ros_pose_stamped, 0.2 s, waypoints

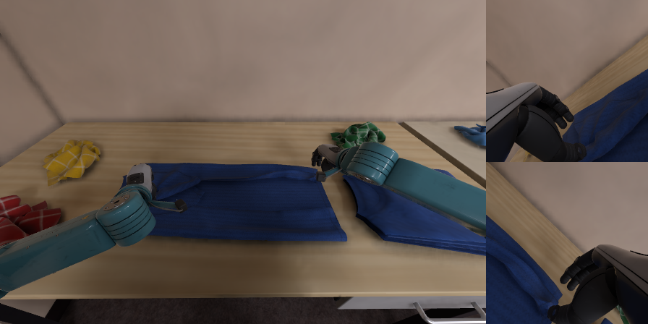R 644 -240 844, 28 0 -96, 96 0 28, 36, tips 15 21 125, 21 72 125, 4 73 126. L 566 260 852, 46 22 -86, -78 -36 -50, 36, tips 15 -21 125, 21 -72 125, 4 -72 126. Base. Head 0 40. Camera 211 0 1241, 77 0 -64, 0 -100 0
right_pose: {position: {x: 0.6440, y: -0.2400, z: 0.8437}, orientation: {x: 0.698, y: 0.702, z: 0.099, w: 0.098}}
right_gripper: {position: 0.0363}
right_thumb: {thumb_x: 0.0149, thumb_y: 0.0212, thumb_z: 0.1246}
right_index: {index_x: 0.0213, index_y: 0.0724, index_z: 0.1251}
right_middle: {middle_x: 0.0040, middle_y: 0.0726, middle_z: 0.1257}
left_pose: {position: {x: 0.5658, y: 0.2597, z: 0.8523}, orientation: {x: -0.813, y: 0.520, z: -0.139, w: 0.221}}
left_gripper: {position: 0.0359}
left_thumb: {thumb_x: 0.0149, thumb_y: -0.0214, thumb_z: 0.1246}
left_index: {index_x: 0.0210, index_y: -0.0723, index_z: 0.1251}
left_middle: {middle_x: 0.0040, middle_y: -0.0722, middle_z: 0.1256}
base: {forward: 0.0000, left: 0.0000, turn_left: 0.000}
head: {pan: -0.001, tilt: 0.698}

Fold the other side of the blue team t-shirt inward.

right_pose: {position: {x: 0.6441, y: -0.2398, z: 0.8436}, orientation: {x: 0.698, y: 0.702, z: 0.099, w: 0.098}}
right_gripper: {position: 0.0366}
right_thumb: {thumb_x: 0.0148, thumb_y: 0.0213, thumb_z: 0.1245}
right_index: {index_x: 0.0213, index_y: 0.0729, index_z: 0.1259}
right_middle: {middle_x: 0.0040, middle_y: 0.0735, middle_z: 0.1252}
left_pose: {position: {x: 0.5662, y: 0.2597, z: 0.8523}, orientation: {x: -0.814, y: 0.519, z: -0.139, w: 0.221}}
left_gripper: {position: 0.0362}
left_thumb: {thumb_x: 0.0149, thumb_y: -0.0208, thumb_z: 0.1243}
left_middle: {middle_x: 0.0040, middle_y: -0.0729, middle_z: 0.1257}
base: {forward: -0.0001, left: -0.0001, turn_left: 0.000}
